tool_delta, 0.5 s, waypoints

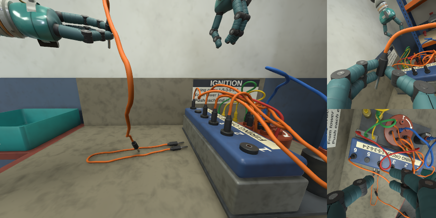R 193 -131 385, 0 100 -1, 39 -1 -92, 25, tips 0 -21 145, 12 21 147, -12 21 146. L -146 -121 311, 87 -4 48, 42 55 -72, 8, tips 0 13 145, 12 -12 146, -12 -13 146. Base. Head -4 13. Camera 1070, 0 23 97, 100 0 0

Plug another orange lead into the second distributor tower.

R366459549500494500501t500500500i500500500m500500500 L562444494500500500492t500491497i500507497m500508497 B500500500
